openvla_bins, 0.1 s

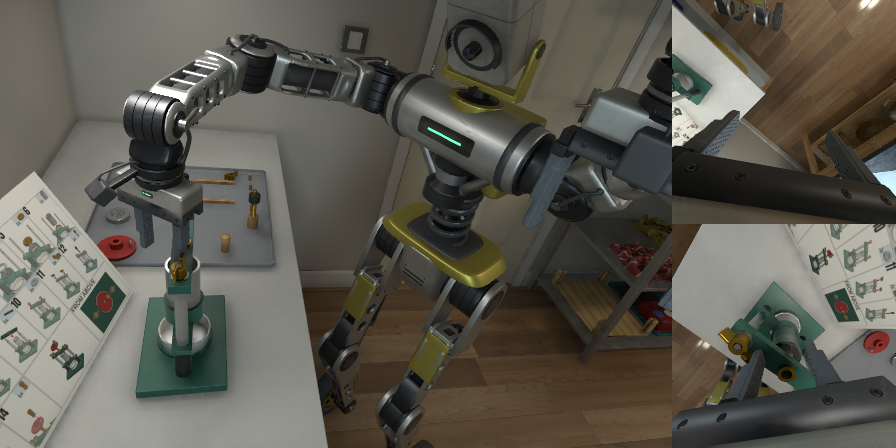R -263 33 697, -17 80 58, -91 -35 23, 52. L 224 22 389, -17 80 57, 67 52 -53, 110. Base. Camera 739, 17 -80 -57

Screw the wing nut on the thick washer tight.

128 128 128 128 128 128 120 128 128 128 128 128 128 255 128 128 128
